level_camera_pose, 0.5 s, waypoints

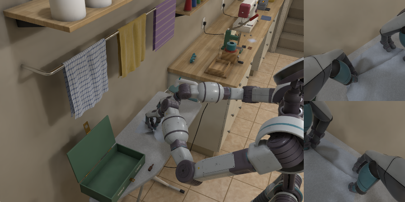R 122 1306 1649, -2 100 1, -89 -2 45, 44, tips 21 26 153, 30 90 155, 6 91 154. L 38 1281 1483, 0 100 0, 88 0 -47, 0, tips 19 -47 154, 26 -64 155, 5 -60 154. Base. Camera 2210, 1 59 81, 100 -2 0
R530826662498600501411498545044t500500500i500500500m500500500 L509820621500600500588500453000t500500500i500500500m500500500 B500500500

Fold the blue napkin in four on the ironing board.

R530828662497600502411497546044 Lt505469488i503520492m501506497
